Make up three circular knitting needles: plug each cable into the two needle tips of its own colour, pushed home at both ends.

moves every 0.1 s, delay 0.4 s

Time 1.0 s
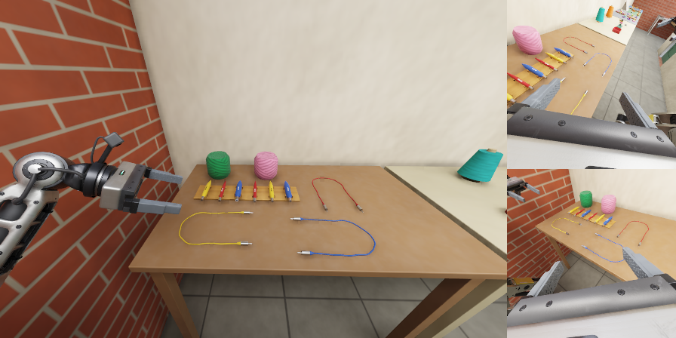C529 R594550290445546570574487566110e610579208 L458558334585543529533498406110e392578264 E504529

hold
B500500496
B500500484
B500500468
R501500499 L501500500 B500500453
B500500441
L501500500 B500500433
L501500500 B500500429
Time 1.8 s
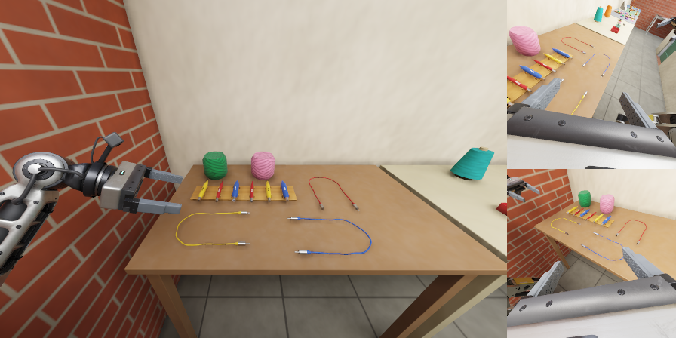C529 R594550290445546570574487566110e610579209 L458558334585543529533498406110e392578263 E504529

B500500430
B500500434
R500500500 B500500442
B500500453
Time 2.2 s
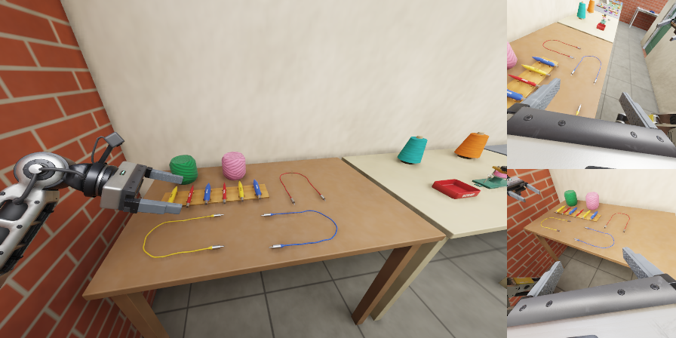C529 R594550290445546570574487566110e610579211 L458558334585543529533497406110e391578262 E504529

B500500467
L499500500 B500500482
R499500501 B504500495
L498500500 B513500501
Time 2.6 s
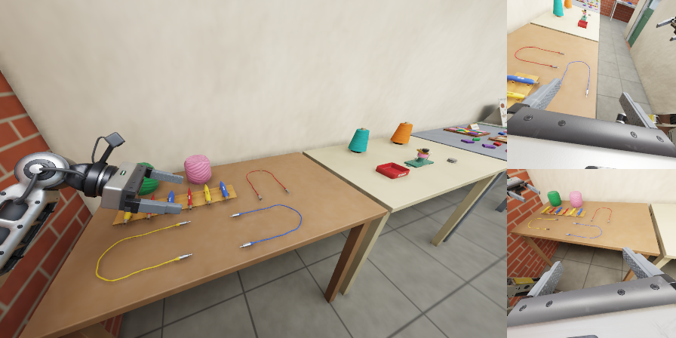C529 R594550290445546570574487566110e610579210 L458558334585543529533498406110e391578263 E504529

B526500501
B539500500
B550500500
B557500500
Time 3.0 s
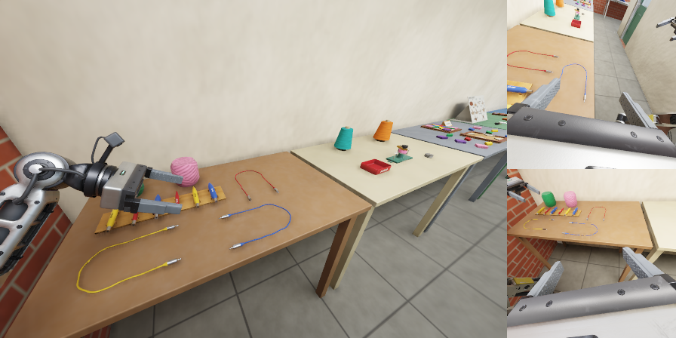C529 R594550290445546570574487566110e610579207 L458558335585543529533498406110e392578265 E504529

B562500500
B564500500
B564500500
B560500500
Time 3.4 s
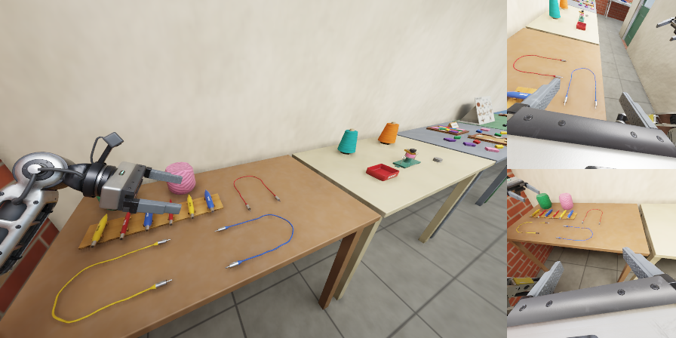C529 R594550290445546570574487566110e610579205 L458558334585543529533498406110e392578261 E504529

B553500500
B543500500
B532500500
B520500500
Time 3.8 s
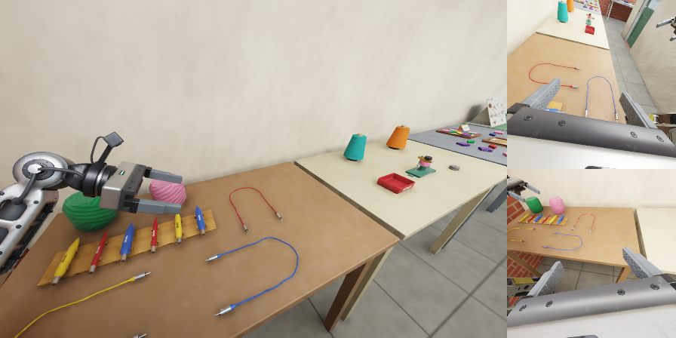C529 R594550290445546570574487566110e610579204 L458558334585543529533498406110e392578261 E504529

B508500501
B500500509
B498500522
R499500500 B500500537
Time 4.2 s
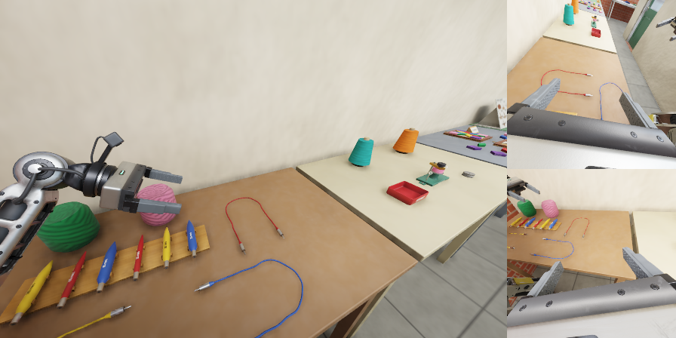C529 R594550290445546570574487567110e610579206 L458558334585543529533497406110e392578263 E504529

R499500502 B501500550
L499500500 B501500561
B500500569
R499500500 L499500499 B500500573
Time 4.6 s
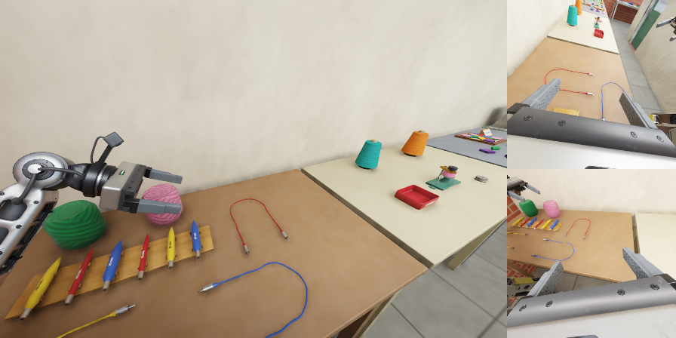C529 R594550290445546570574487566110e610579206 L458558334585543529533498406110e392578266 E504529

B500500574
B500500571
B500500565
B500500557
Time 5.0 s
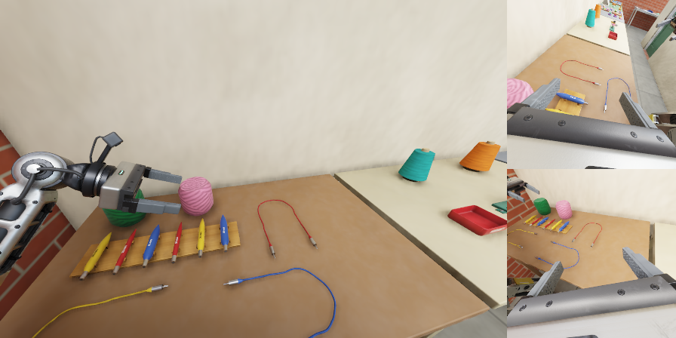C529 R594550291445546570574487567110e610579205 L457558334585543529533498406110e393578267 E504529

R501500500 B500500546
B500500532
R501500499 L501500500 B500500517
L502500501
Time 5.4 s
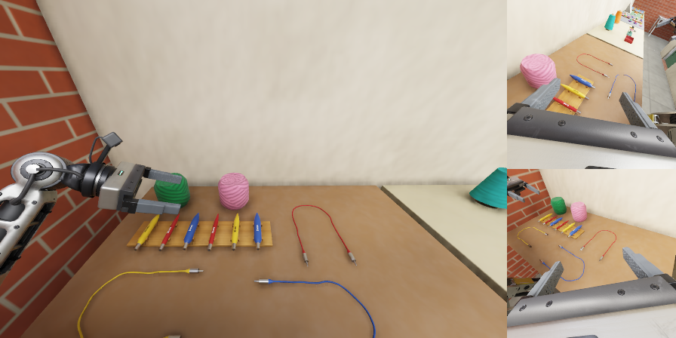C529 R594550291445546570574487567110e610579205 L457558334585543529533498406110e393578266 E504529

R501500499
hold
hold
hold
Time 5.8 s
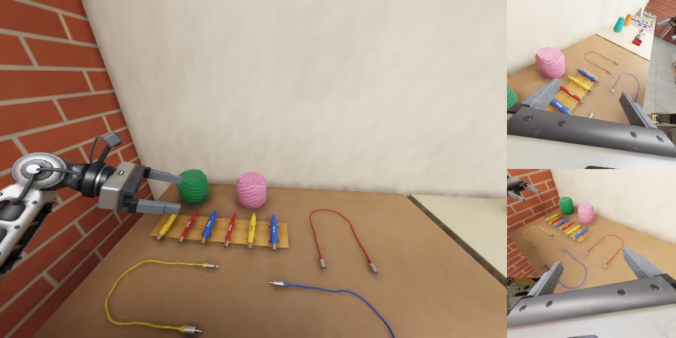C529 R594550291445546570574487566110e610579208 L457558334585543529533498406110e392578264 E504529

E499509
E495532
E489561
E485583
E485586
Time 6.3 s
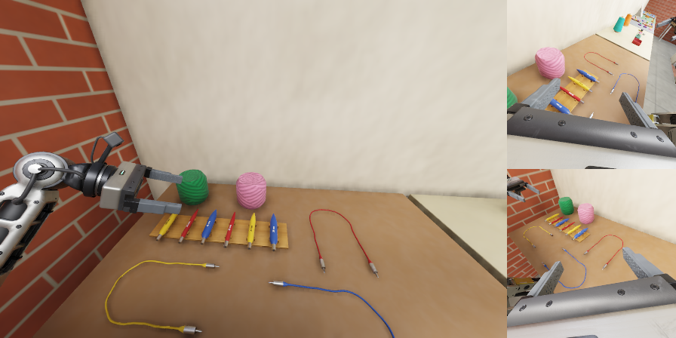C529 R594550291445546570574487566110e610579208 L458558334585543529533498406110e392578265 E504529

E489566
hold
hold
hold
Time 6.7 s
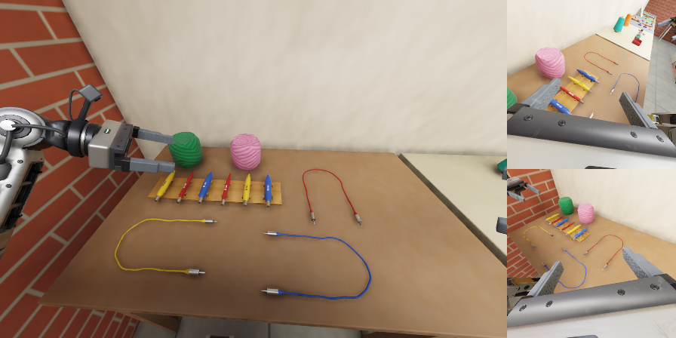C544 R591545297442546567571487570110e611575215 L453554335584543533537498407110e391574263 E502544

hold
hold
hold
hold
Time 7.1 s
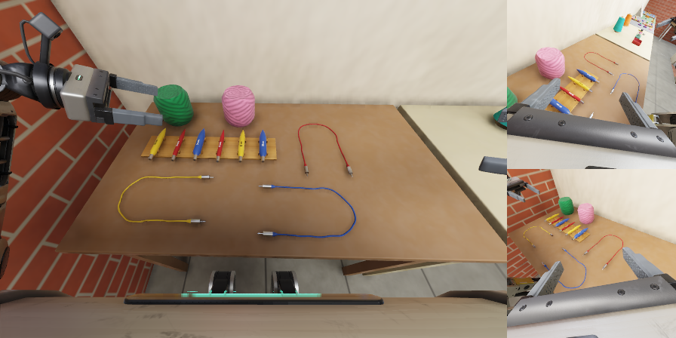C554 R590543302440546566569487571110e611573221 L450551337583543535540498408110e390571262 E500554

Re499503504
Re497507509
Re496509513
R500500500500500500460e496509514 L500500500500500500460
R498501502499499500460e498505511 L500501502500499501460
R494503506499498499460 L501502504499498502460
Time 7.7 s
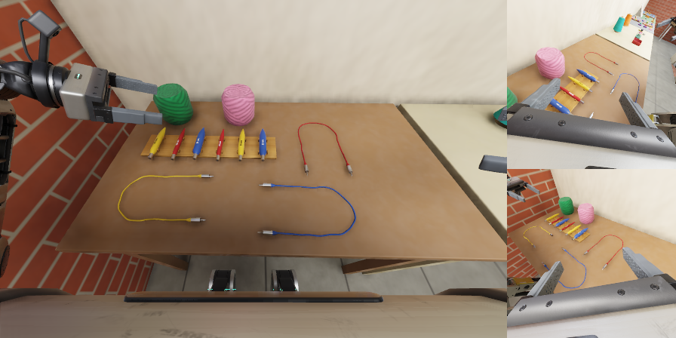C554 R590543302440546566569487572110e611573222 L450551337583543535540498408110e390571262 E500554

R484508515497496497476 L501506509498494504461
R474514524494493495500 L502510515497490506500
R464520526493491494500 L502515520495487508500
R458524522493490494500 L502518521494485510500
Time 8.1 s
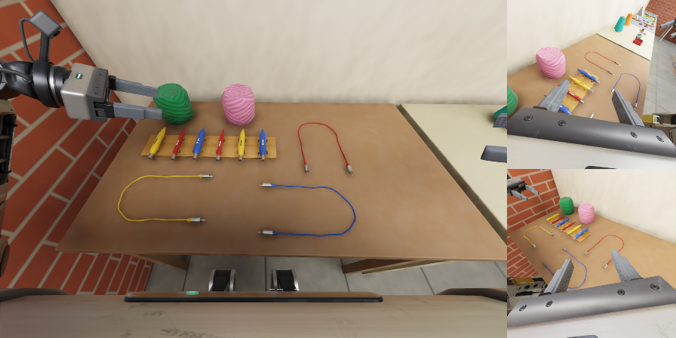C554 R589543303440547565568488572070e610576227 L450551337582544536541498409070e390571262 E500554

R455528513493490493500 L502519519494485510500
R453531505493490492500 L501520517493485509500
R453532497494490492500 L500522516492485509500
R453533492494490492500 L500523515492485509500
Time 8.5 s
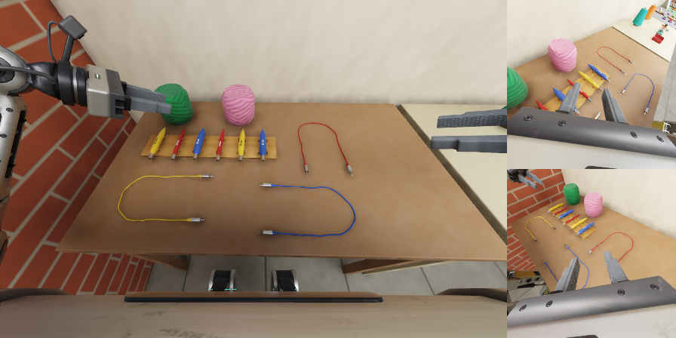C554 R577550312437556554559489580046e615571231 L451557344571554544554497416041e389569265 E500554

R455533487494490492500 L500523513492485508500
R458533484495490492500e504489525 L500523512492485507500
R459532481495490492500e494510530 L500523511491485507500
R458532478495490492500 L500524511490485506500
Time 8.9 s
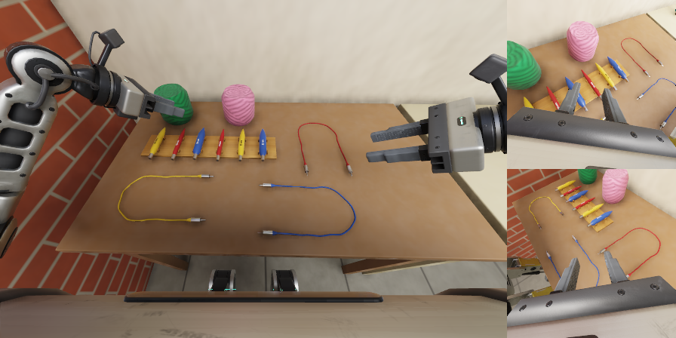C554 R557563314437568538545492589046e621562237 L452566351552568552572498431041e390567271 E500554

R458533476495490492500 L500524511490485506500
R460534476495489491500 L500524510490485505500
R461533474496489490500 L501524508490485505500
R462532472497490490500 L500525508489485504500
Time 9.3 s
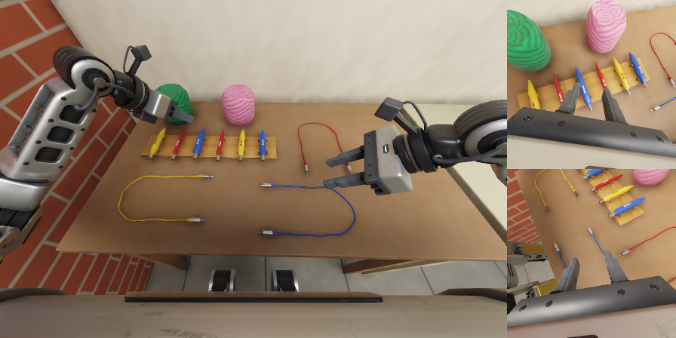C554 R539577307442578523531495595046e623558248 L452575356532580551586499449041e395567277 E500554

R465529471497490491500 L500525507489486503500e521505514
R468527474497491492500 L500524507489486503500
R477519481498494494500 L501523506490486503500e517499513
R488510490499497497500 L501520505491487502500e511493512
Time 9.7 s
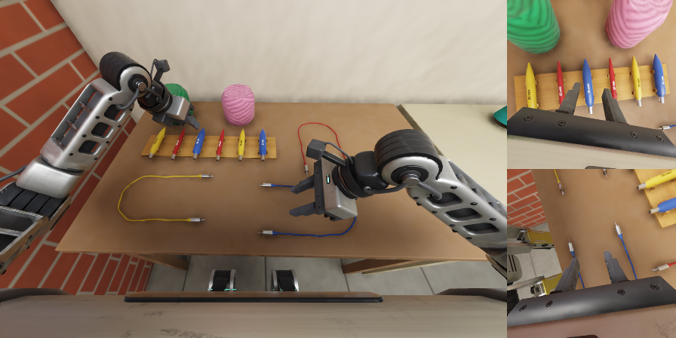C554 R521592296451587510515498599046e610572262 L452586360515589544595499469041e403568284 E500554

R496504496 L501514503493491501500e506494509
R499502498500499500500 L501508502496495500500
hold
hold
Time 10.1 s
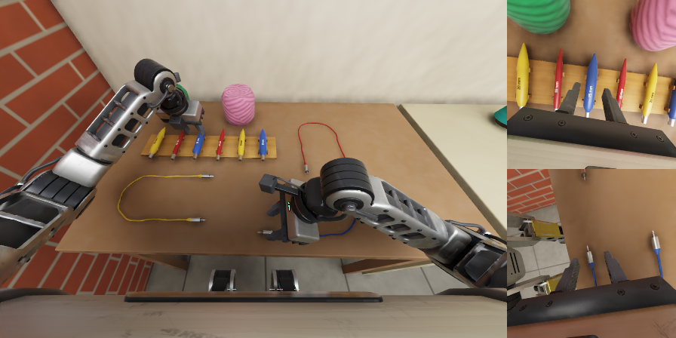C554 R510601287460591502504500600046e595583269 L452596363503595531599500490041e411569290 E500554

hold
hold
R500504500499500500476 L500505500500500500496
R501509499 L500510499
R501515499 L500515498
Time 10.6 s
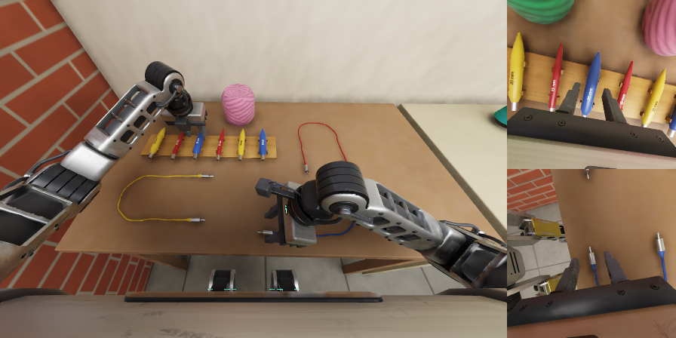C554 R509602286460592502503500600046e594583269 L452599364501597526600500497041e413568293 E500554

R501518499 L500517499
R501515499 L500515500
R500508499 L500509500
R499503500 L500503500
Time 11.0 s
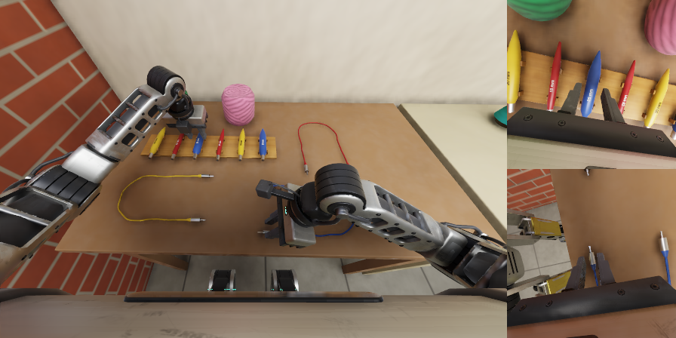C554 R509604286460592501503500600022e595583268 L452602364501597526600500497037e413568292 E500554

R500501500 L500501500
hold
R500500500500500500478 L500500500500500501463
hold
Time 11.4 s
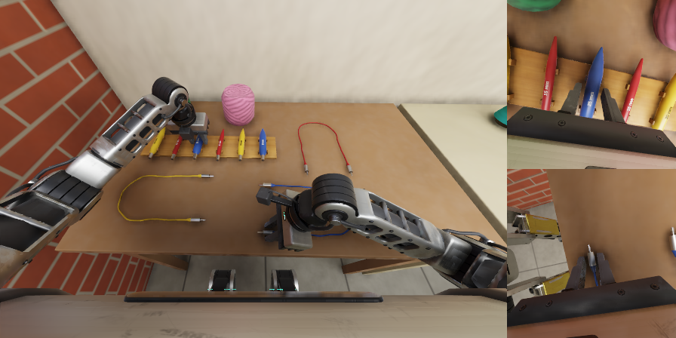C554 R509610286460592501503500600022e596584265 L452607364501597526600500497037e413570291 E500554

hold
hold
hold
R500499500 L500498500
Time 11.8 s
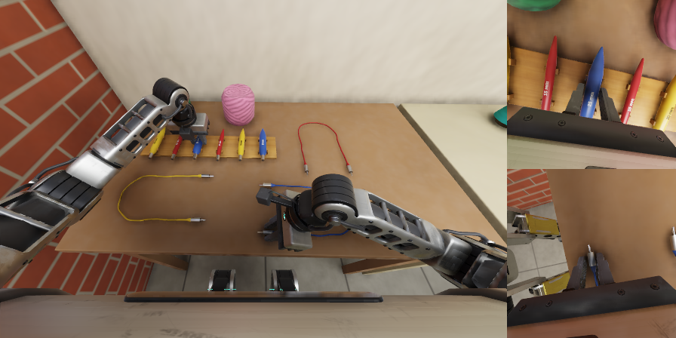C554 R509610286460592501503500600011e596584265 L452607364500597526600500497024e413570291 E500554

R500498500 L500495500
R499494501500501500500 L500487500
R497491501499503500500 L500481499500499499500
R493490503497505500500 L501480495500496499500e495492503
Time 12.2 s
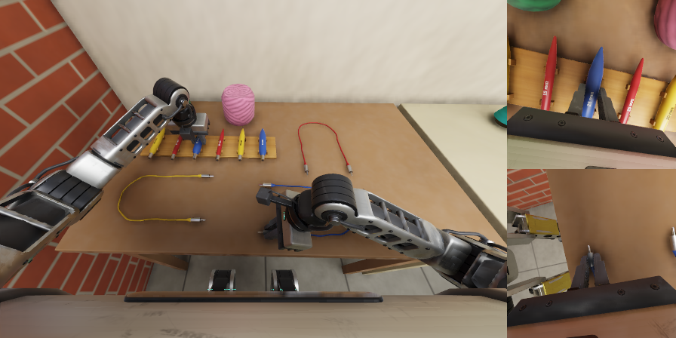C554 R509610286460592501503501600011e596584265 L452607364500597526600501497023e413570291 E500554

R489490504496507500500 L501483489500493500500e491490501
R485491506495509500500 L502489481500489501500e487491498
R482494507494511501500 L503496473500485500500e485492496
R481496508494512502500 L504501470500482500500e485493495
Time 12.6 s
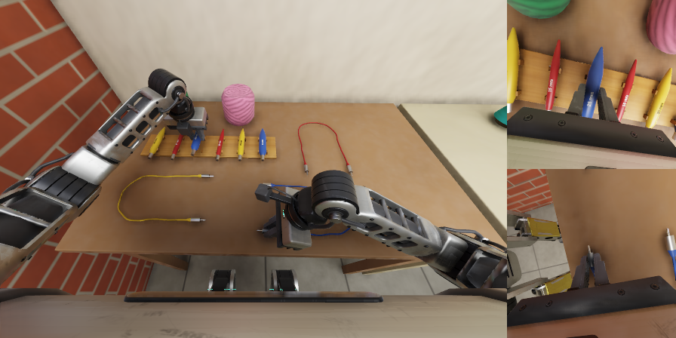C554 R509607286460592501506502600011e595584266 L452601363501597526600500498023e413569292 E500554

R481497508494512502500 L504502469499482500500e487492496
R481499508494512502500 L504503468499482500500e488492496
R481501508494512502500 L503504468500481499500e489491497
R481503508494512502500 L504505469500481499500e491492498
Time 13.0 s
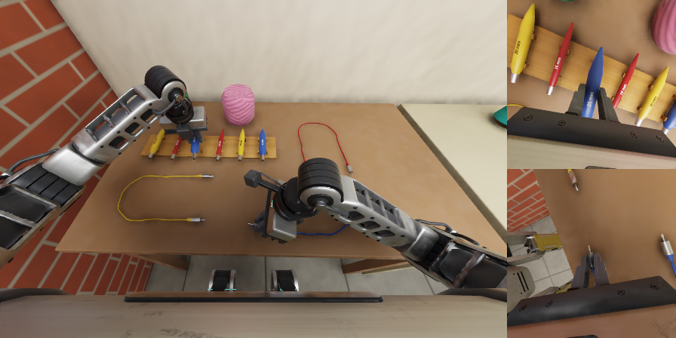C554 R502604289459591499520510597010e587587270 L453598354495596526599500516023e408565291 E500554

R481504508494512502500 L504505469499481500500e493492500
R484505507495510503500 L504505468499481500500e495492501
R487506505496508503500 L504506469500481500500e496491502
R491506504498506501500 L504507469500481500500e497491503
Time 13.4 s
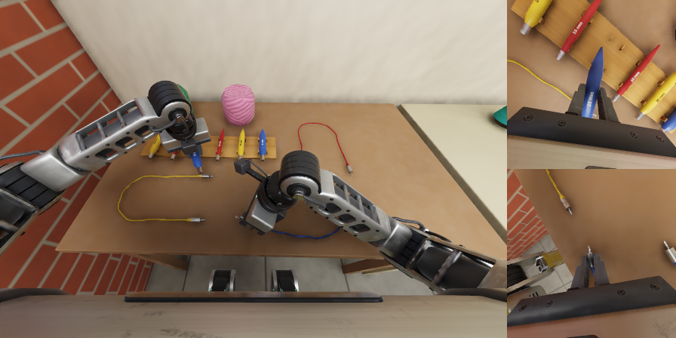C554 R494604292456590498537519591011e578590272 L455599341489596524591500543023e402562289 E500554

R495505502499504500500 L503507469499481500500e499492504
L504508469499482500500e500494504
R500501500 L505508471500483500500e502494505
L508510476500487500500e504497506
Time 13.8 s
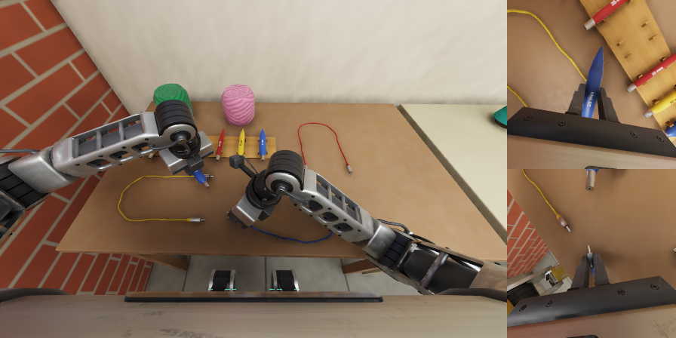C554 R487606295453588498548527583011e572592271 L457602327483596520575500566023e400559290 E500554

L510510482500492499500e507502505
L509508489499496499500
L507505494
L504502497
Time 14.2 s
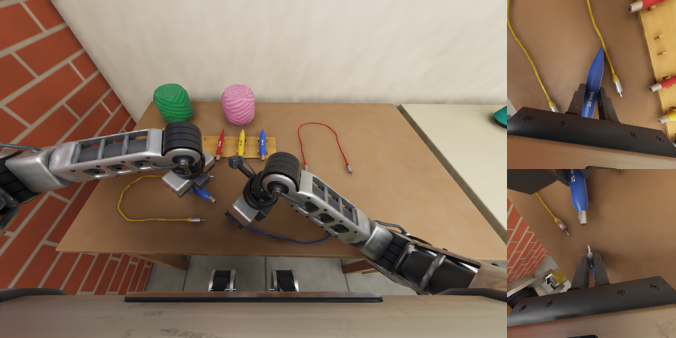C554 R486607295453588499550527582011e570593270 L458605314478596515556500583023e400556291 E500554

L502501499
L501500500
hold
hold
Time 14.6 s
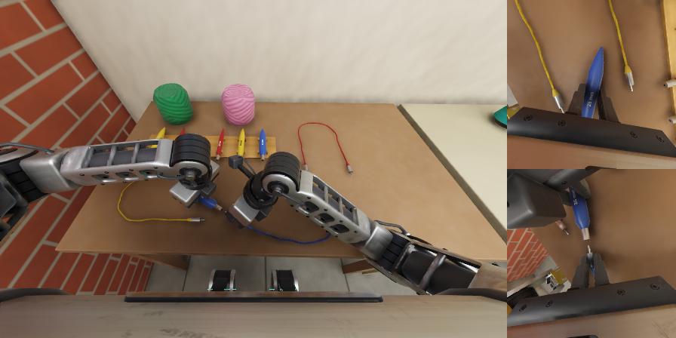C554 R486607295453588499550527582011e570593270 L462608310478597513552500586023e402557293 E500554

R497500501
R495500502
R495500503
R496500503
R495500503500500501500 L501500499
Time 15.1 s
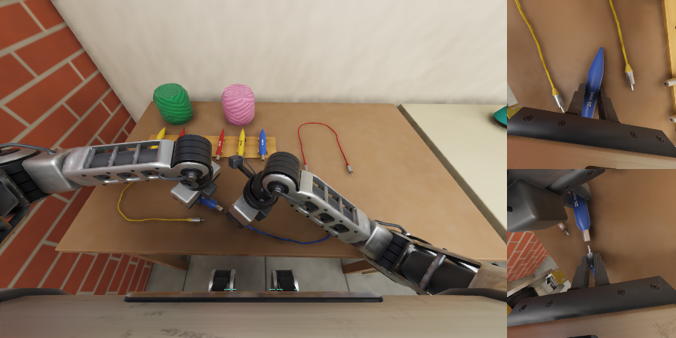C554 R486607295453588499550527582011e570593270 L462608310478597513552500585023e403557293 E500554

R493500504
R491499505501500502500 L504500498500500499500
R490499506 L506501497499500498500
R490499506501500503500 L508501496498500497500
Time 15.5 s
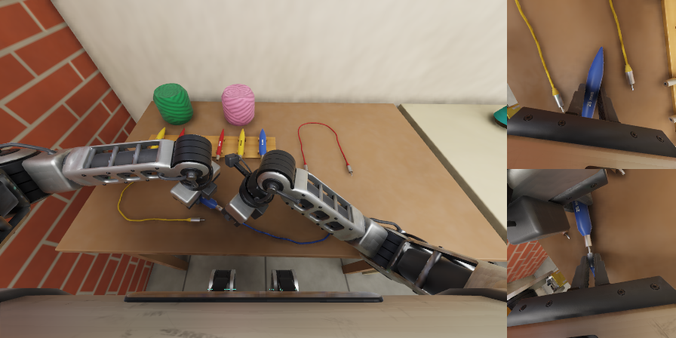C554 R484607297453588499550527582011e569592271 L462608310478597513552500585023e403557293 E500554

R488498506502500504500 L509501494
R489497505 L510500494
R490497505 L511500494498501496500
Re495502497
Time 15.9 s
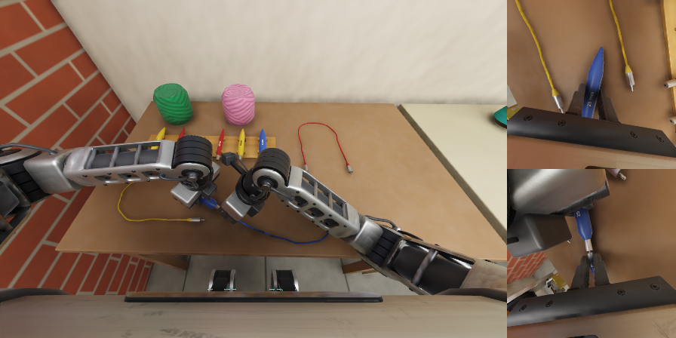C554 R482608298453588498550528582011e567592273 L462609310477596513551500586023e403557293 E500554

L511500494
R493497503502501504500 L508499495499501496500
R496497501501501503500 L506499497499501497500
R498498500501501502500 L503499499499501499500
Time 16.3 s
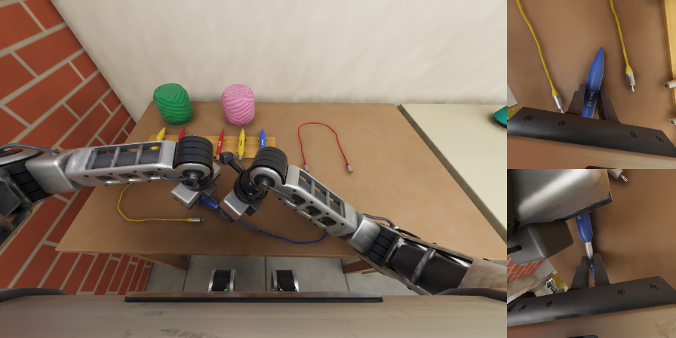C554 R482608298454589498549528583011e566592273 L462609310476596513551501586023e403557293 E500554

R500499500500501501500 L501499500500500500500
R501499499 L500499500
R501499499500500500500
L499500501
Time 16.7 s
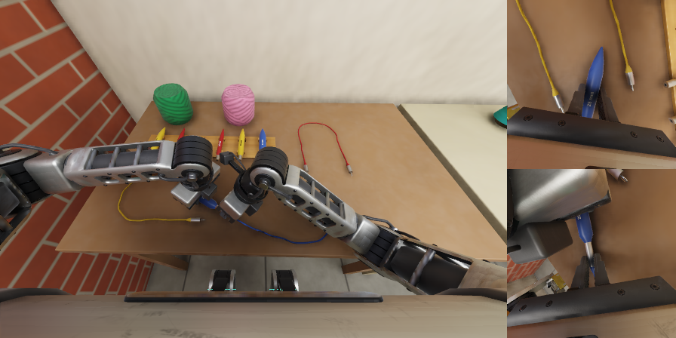C554 R482608298453588498549528582011e565592273 L462608310477596513552500586023e403557293 E500554

hold
hold
R500500499500500500511 L499502501
L499504501
L499504500
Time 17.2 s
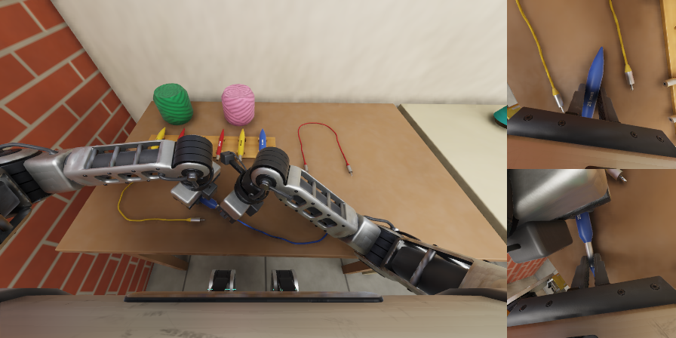C554 R482607298453588499550528582011e566592272 L462608310477597513552500586023e403557293 E500554

R501500500 L500502500500500500514
R502498499 L500500500
R504494498500500500512
R509486498500498500500 L500496500
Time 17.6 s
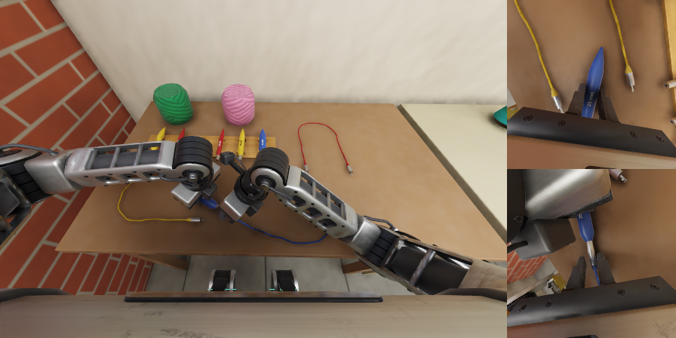C554 R482607298453588499550528582022e566592272 L462609310477596513551500586023e403557293 E500554

R514480498500495500500e514489516 L500492501500501500494
R520480502501491499500e520484520 L498485505500503500500e496486505
R524484506502486499500 L494480510500506500500e493476506
R526487509502483499500e522484515 L489482519500511500500e488475502
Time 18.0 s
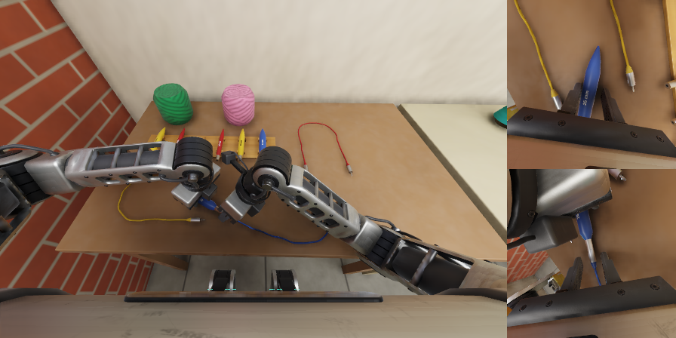C554 R483605297453588498550528582034e566592272 L462609310477596513551500586037e403558293 E500554

R527489510502482499500e527478518 L485489528500516500500
R528491512502481500500e527478515 L483494533500518500500
R528492512502481500500e523481510 L482496535500519500500
R528492511502481500500e524478510 L482497535500520500500
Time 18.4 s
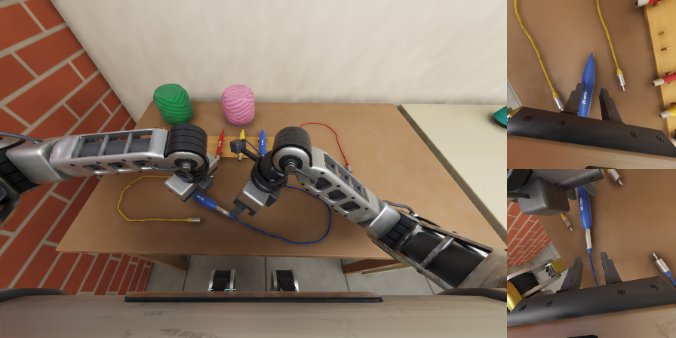C554 R492598299455589493536525590034e573587279 L460603313478596515557500582031e401552295 E500554

R528493512502482500500e523476509 L482498535500520500500
R529494512503482500500 L482499534500520500500e491496492
R529495512503481500500e518481504 L482499534500520500500
R529496512502481500500e519478505 L482500534500520500500
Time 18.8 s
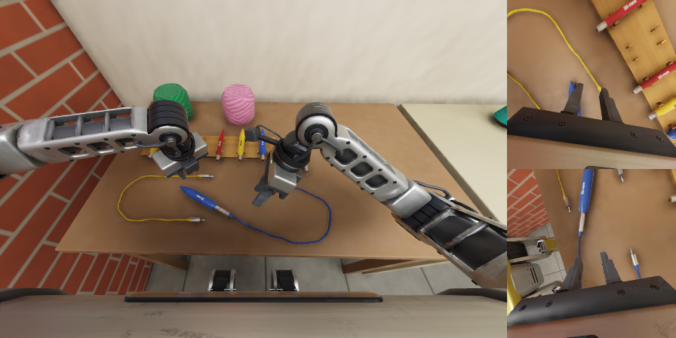C554 R504594303458589484510522597034e584578285 L453600328483596520577500564031e395545292 E500554

R529497513502482500500e517480504 L482500535501520500500
R529498512502481501500e517479502 L483501535501520500500
R529499512503481501500e514481501 L483502533500520500500
R529500513503481501500e512483501 L484502531500518500500
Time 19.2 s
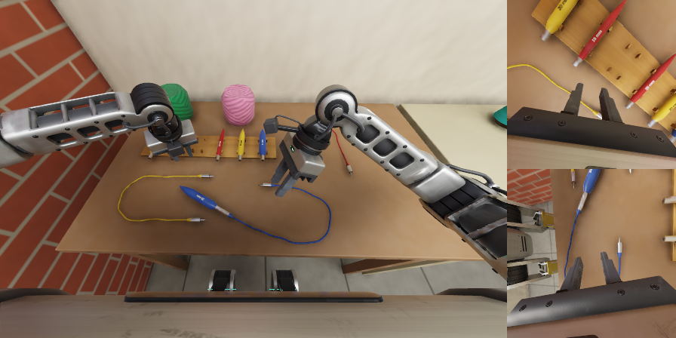C554 R516591309464590476483518597034e593569288 L445600342490597523592500539031e392542289 E500554

R529501513502481501500e512482501 L486502528501516500500
R529502513502482501500e510484500 L491501519501511500500
R529503513502482501500e509485500 L495501510500506500500
R529504512502481502500e508484501 L498501504500503500500
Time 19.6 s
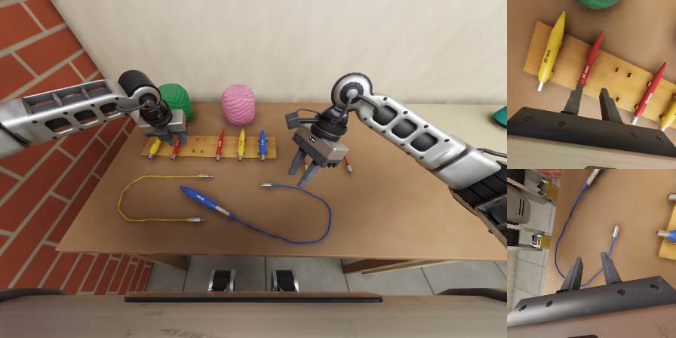C554 R529590314470591471457515589034e600561288 L438600357497597525599500511031e391540289 E500554

R530504513502481502500e507484501
R529505513502481502500e505487501
R529507513502481502500e504489501 L500500499
R528508512501481502500e502493501
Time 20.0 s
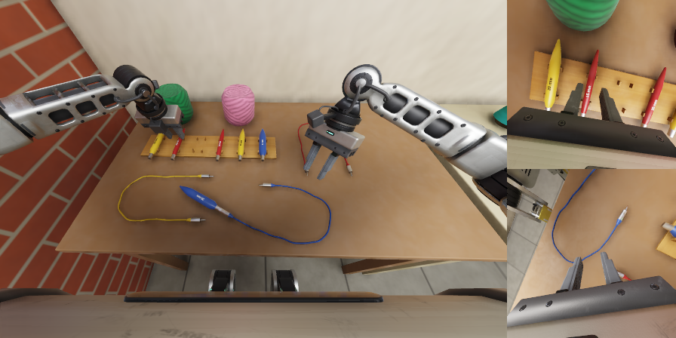C554 R541591319477591466434511574034e605554289 L434601364501597526600500497031e392540291 E500554

R528508512501481502500e502490502
R528509513501481502500e501491502
R529509513502481502500
R528510512501481502500
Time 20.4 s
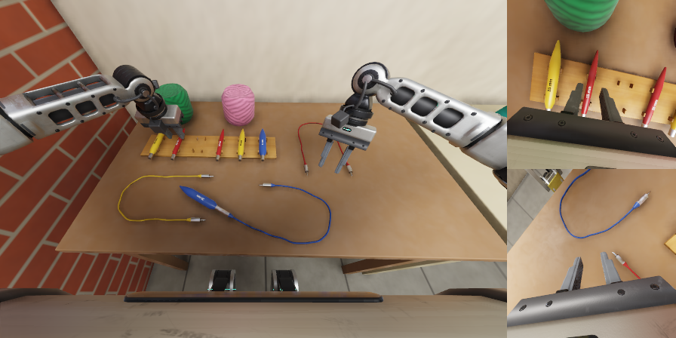C554 R554594325484591462416507553034e607548289 L434601364501597526600500496031e392540291 E500554

R527511512501482502500
R525511512501483502500
R522510510500485502500
R514507506500490501500
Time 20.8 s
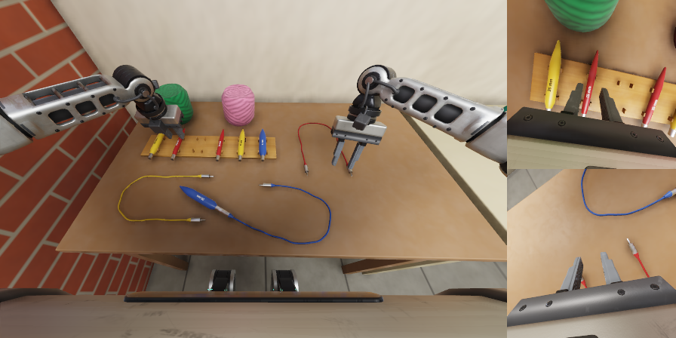C554 R566598330492591460404504528034e608545290 L434601364501597526600500497031e392540291 E500554

R507503504501494500500
hold
R501500500
hold
